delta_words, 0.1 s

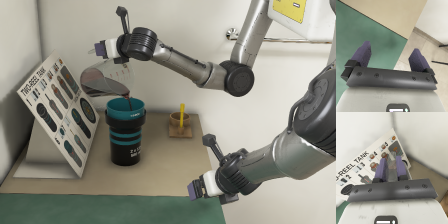R -186 314 1172, -73 27 63, 66 0 75, 22. L 132 553 799, -25 71 66, 93 0 36, 94. Base. Camera 637, 2 40 91, 100 -4 0

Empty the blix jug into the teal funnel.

R right 1 up 1 near 1 tipaway 1 tipleft 1 close 22 L right 0 B500500500
